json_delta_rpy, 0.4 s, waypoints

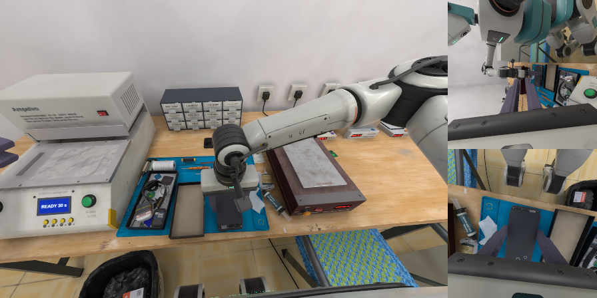R 344 -37 39, 0 -1 -100, -3 100 -1, 75. L 328 310 327, -14 -90 -42, -19 44 -88, 16. Base. Head -5 46. Camera 150 -7 487, 69 -6 -72, -9 -100 0

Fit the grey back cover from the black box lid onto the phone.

{"right": {"position": {"x": -8.0, "y": 0.7, "z": -12.0}, "rotation": {"roll": 0.4, "pitch": 0.1, "yaw": -0.9}, "grip": 0.51}, "left": {"position": {"x": -0.4, "y": 0.0, "z": -0.4}, "rotation": {"roll": 0.5, "pitch": 0.3, "yaw": 0.7}}}
